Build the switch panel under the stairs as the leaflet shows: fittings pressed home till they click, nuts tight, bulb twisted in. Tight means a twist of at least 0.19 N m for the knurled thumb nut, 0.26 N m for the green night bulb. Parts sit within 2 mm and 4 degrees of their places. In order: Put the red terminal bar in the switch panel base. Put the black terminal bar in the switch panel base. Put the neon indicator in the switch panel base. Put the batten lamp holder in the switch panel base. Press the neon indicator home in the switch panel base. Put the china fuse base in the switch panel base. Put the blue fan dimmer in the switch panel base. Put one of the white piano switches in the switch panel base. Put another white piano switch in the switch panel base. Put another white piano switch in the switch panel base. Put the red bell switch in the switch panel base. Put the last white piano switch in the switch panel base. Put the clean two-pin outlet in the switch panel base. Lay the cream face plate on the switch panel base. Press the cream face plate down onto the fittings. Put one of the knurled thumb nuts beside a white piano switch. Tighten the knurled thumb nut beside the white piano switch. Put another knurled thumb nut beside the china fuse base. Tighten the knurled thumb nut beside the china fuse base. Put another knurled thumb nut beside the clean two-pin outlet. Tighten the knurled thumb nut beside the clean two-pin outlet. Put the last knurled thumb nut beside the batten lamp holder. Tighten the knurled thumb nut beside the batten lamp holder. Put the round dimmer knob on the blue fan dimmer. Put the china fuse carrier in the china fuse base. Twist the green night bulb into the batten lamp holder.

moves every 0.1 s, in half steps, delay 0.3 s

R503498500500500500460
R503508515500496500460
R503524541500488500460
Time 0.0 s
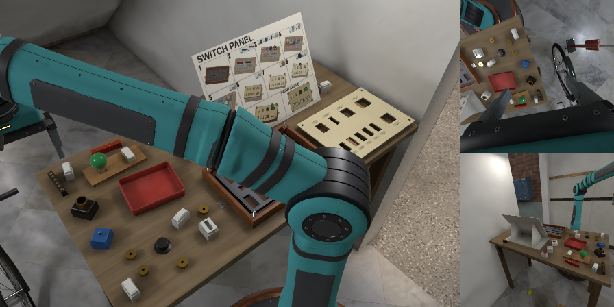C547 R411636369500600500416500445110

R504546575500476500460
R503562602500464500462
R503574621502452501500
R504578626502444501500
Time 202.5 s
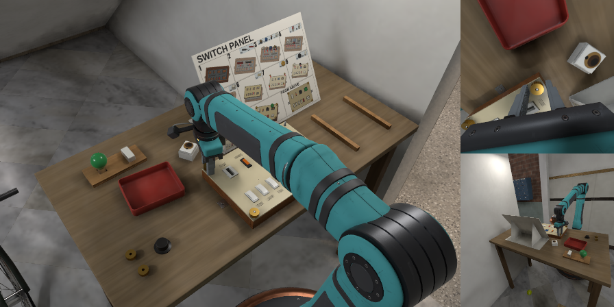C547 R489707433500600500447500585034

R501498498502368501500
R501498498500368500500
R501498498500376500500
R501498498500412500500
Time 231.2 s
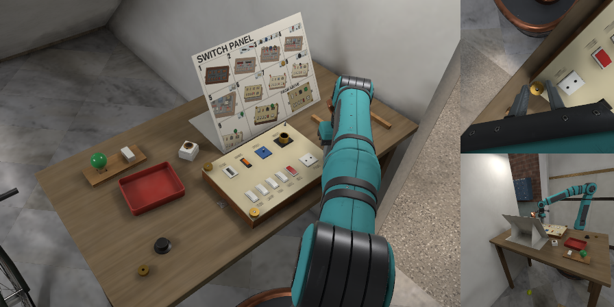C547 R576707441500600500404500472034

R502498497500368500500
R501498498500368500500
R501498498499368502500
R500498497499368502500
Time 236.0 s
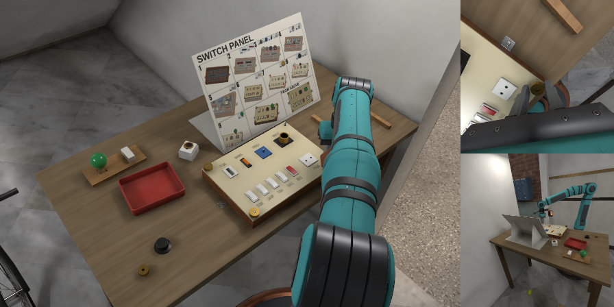C547 R577707441500600500600500509038

R500498497500368500500
R500498497500368500500
R500498497500368500500
R501498498501368498500
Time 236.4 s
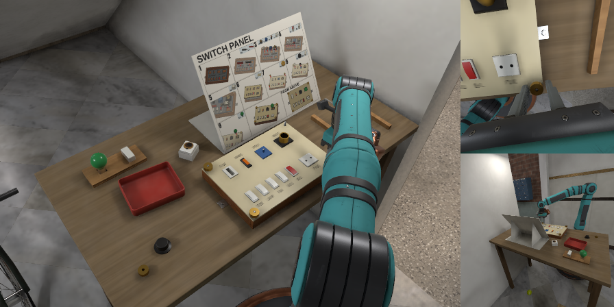C547 R577707441500600500555500584034

R501498498503368500500
R500498497502368501500
R500498497500368500500
R501498498500368500500
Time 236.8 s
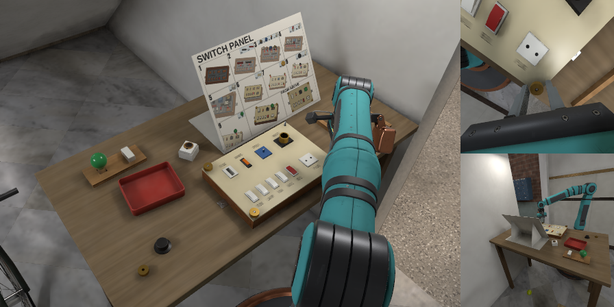C547 R577707441500600500477500597034

R501498498500368500500
R502498497502368501500
R501498496502368501500
R500496497502368501500
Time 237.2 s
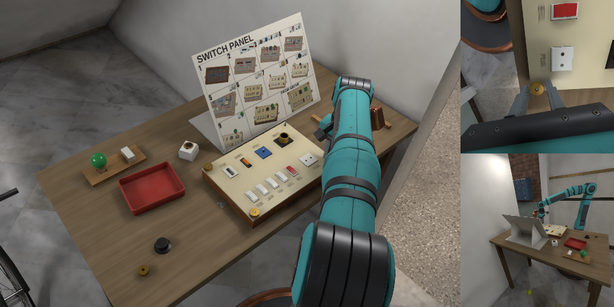C547 R577707441500600499414500551034

R500498497500368500500
R501498498500368500500
R501498498500368500500
R501498498500368500500
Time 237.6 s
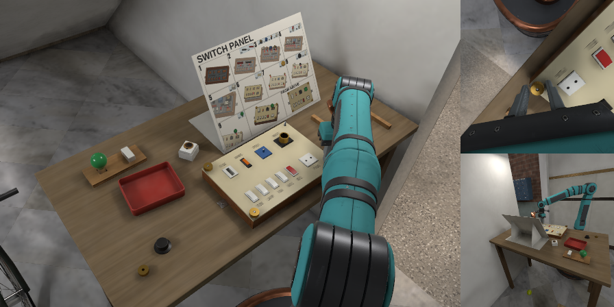C547 R577707441500600500404500472034

R501498498500368500500
R501498498500368500500
R501498498499368502500
R500498497499368502500
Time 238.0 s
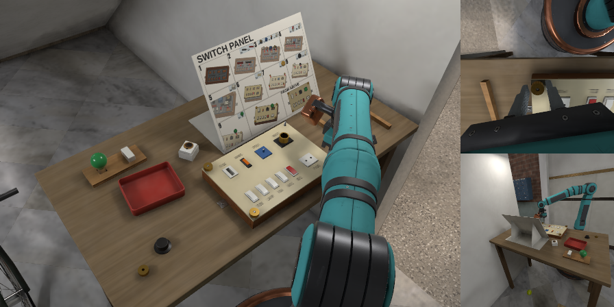C547 R577707441501600500454500411034

R500498497499368502500
R500498497500368500500
R501498498500368500500
R501498498500388500500
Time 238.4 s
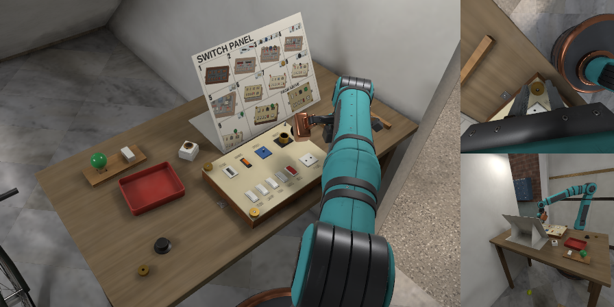C547 R577707441500600500533500406034

R501498498500432500500
R501498498500492500481
R501498498500556500500
R500498497500602500500
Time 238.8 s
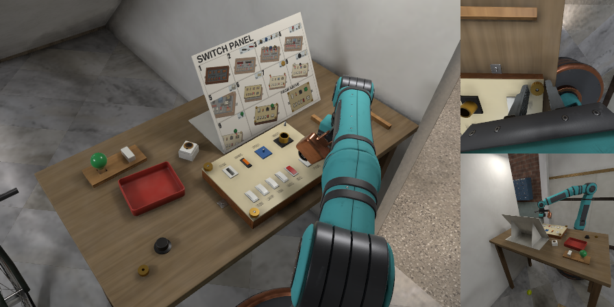C547 R577707441500600500585500447034

R500498497500626500500
R500498497500632500500
R500498497500632500500
R501498498500632500500
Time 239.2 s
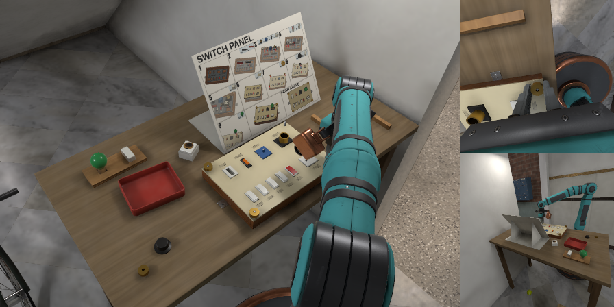C547 R577707441500600500551500414024

R501498498502632501500
R500498500502632501500
R500498500503632500500
R500498500501632498500
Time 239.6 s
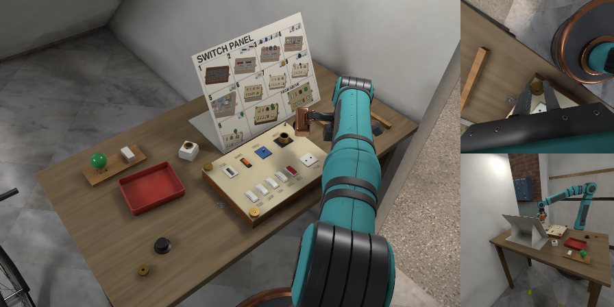C547 R577707440500600499473499404024

R500498500501632498500
R500498500501632498500
R500498500503632500500
R502498501503632500500
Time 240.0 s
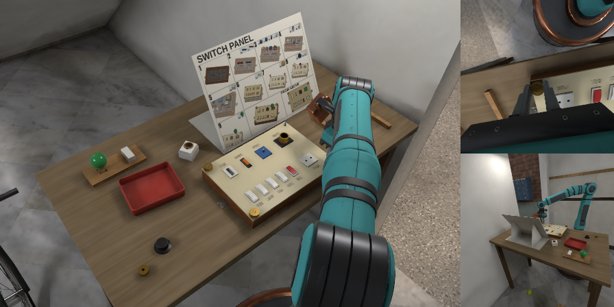C547 R577707440500600499412500453024

R502498501501632498500
R502498501501632498500
R503498500500632500500
R503498500501632498500
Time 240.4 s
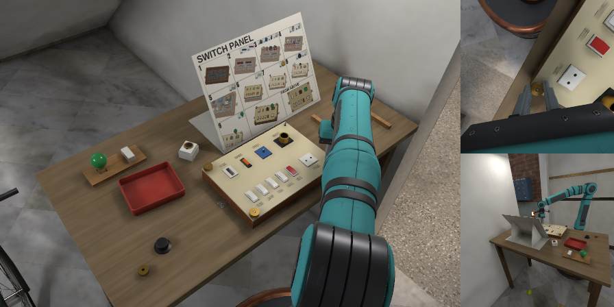C547 R576707440500600500405500532024

R503498500500634500500
R503498500500634500500
R503498500500632500500
R503498500500632500500
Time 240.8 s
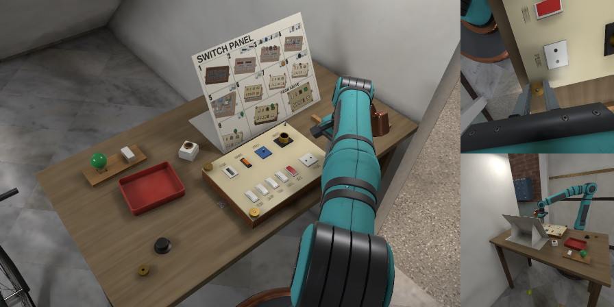C547 R576707440500600500458500591024

R503498500500632500500
R503498500500632500500
R504498498500632500500
R504498498500632500500
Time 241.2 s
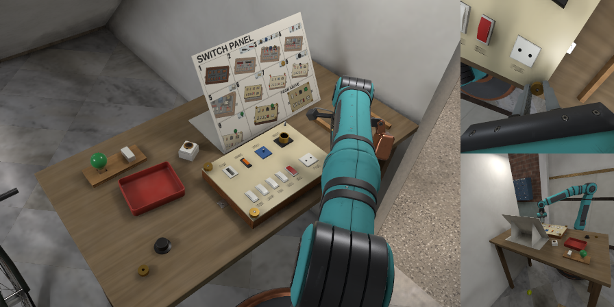C547 R576707441500600500537500593024

R502498497500632500500
R502498497500630500500
R502498497500596500500
R502498497500552500500
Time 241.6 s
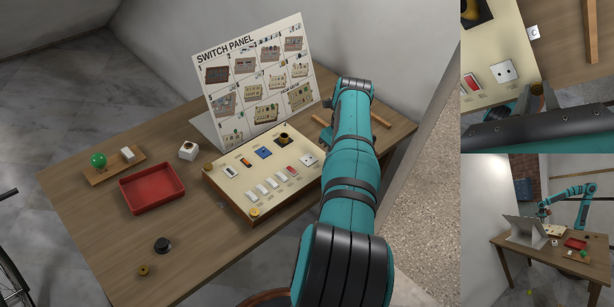C547 R576707441500600500588500547024

hold
hold
hold
R501498498500500500500
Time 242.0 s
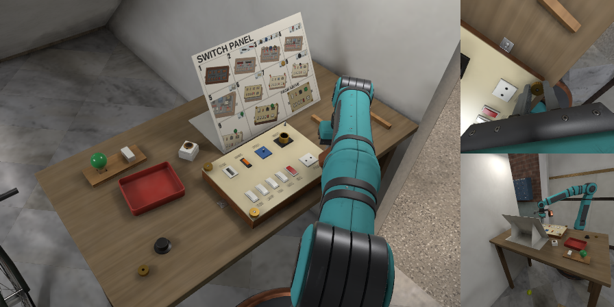C547 R577707441500600500600500495024

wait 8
R501498498500458500515
R501498498500416500510
R501498498500384500500
R500498497500374500500
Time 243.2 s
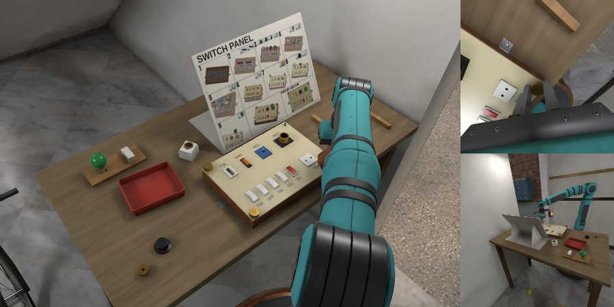C547 R577707441500600500600500496024

R500498497498370499500
R500498497498368499500
R501498498500368500500
R501498498500368500500
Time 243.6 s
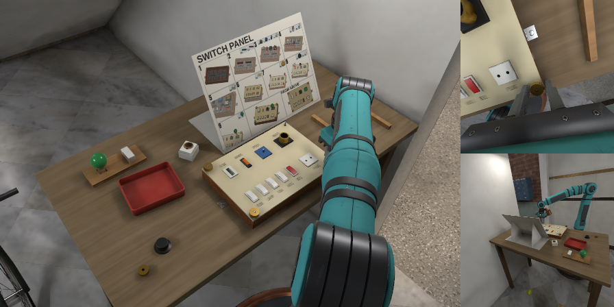C547 R577707441500600500574500568034

R502498497503368500500
R500498497503368500500
R500498497501368498500
R500498497500368500500
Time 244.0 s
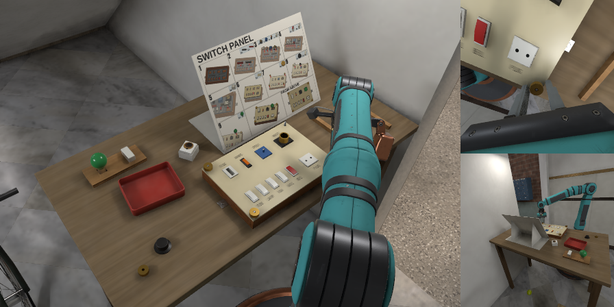C547 R577707441500600499501501600034

R501498498500368500500
R501498498500368500500
R501498498500368500500
R500498497500368500500
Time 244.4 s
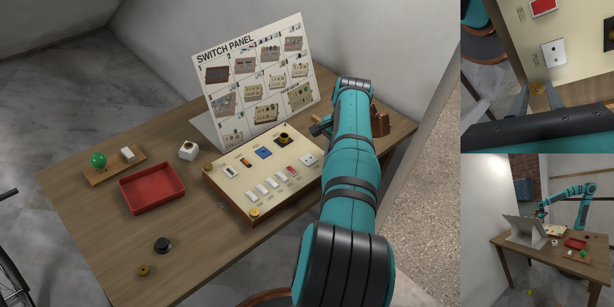C547 R577707441500600499429500570034

R501498496502368501500
R501498496502368501500
R501498498502368501500
R501498498500368500500
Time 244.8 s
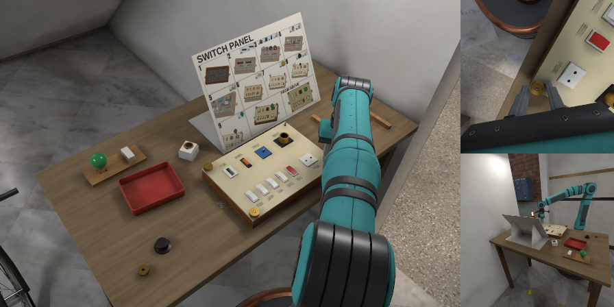C547 R576707441500600499400500496034

R501498498500368500500
R501498498500368500500
R501498498500368500500
R501498498500368500500
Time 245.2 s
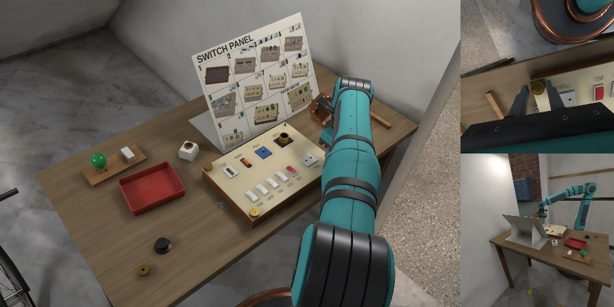C547 R577707441500600500434500425034

R500498497499368502500
R500498497497368500500
R500498497498368499500
R501498498500368500500
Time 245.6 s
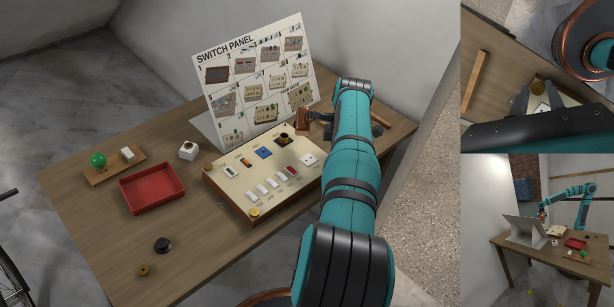C547 R577707441500600501499501400034

R501498498500382500500
R501498498500422500500
R501498498500476500481
R500498497500544500500
